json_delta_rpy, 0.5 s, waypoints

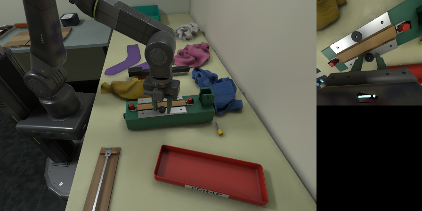R 552 -108 90, -1 0 -100, 98 -19 -1, 38. Base. Camera 597 -527 529, -10 70 -71, 99 10 -4

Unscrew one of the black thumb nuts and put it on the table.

{"arm": {"position": {"x": 0.2, "y": -0.1, "z": 0.4}, "grip": 0.00}, "base": {"forward": -0.1, "left": 0.5, "turn_left": 0.0}}
